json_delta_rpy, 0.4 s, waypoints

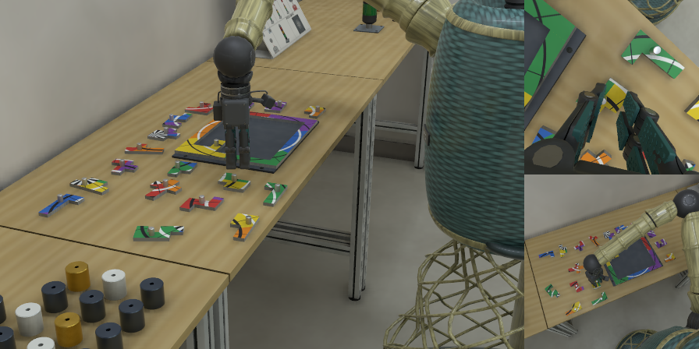R 603 -42 70, -1 0 -100, -3 100 0, 27. Base. Camera 484 1478 747, 4 -90 -43, -100 -4 -1

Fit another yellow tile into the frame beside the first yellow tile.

{"arm": {"position": {"x": -41.2, "y": 154.3, "z": -0.6}, "rotation": {"roll": 0.3, "pitch": 0.0, "yaw": 2.1}}}
